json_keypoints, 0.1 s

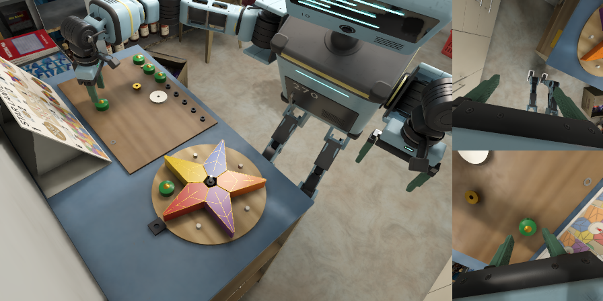R 534 -580 75, 0 1 -100, 81 59 1, 58. L 377 251 238, 0 0 -100, 0 -100 0, 110. Base. Camera 934 151 784, -53 -30 -79, -59 80 9
{"right": {"points": [533.4, -581.1, 194.5, 502.0, -603.0, 74.2, 565.4, -557.1, 74.8]}, "left": {"points": [376.6, 251.4, 357.8, 376.6, 186.3, 237.8, 376.6, 316.3, 237.7]}, "base": [0.0, 0.0, 0.000]}

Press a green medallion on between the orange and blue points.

{"right": {"points": [533.1, -579.9, 191.5, 501.8, -601.9, 71.2, 565.3, -556.2, 71.8]}, "left": {"points": [376.5, 251.5, 358.0, 376.5, 186.4, 238.0, 376.4, 316.4, 238.0]}, "base": [-0.1, -0.2, 0.000]}
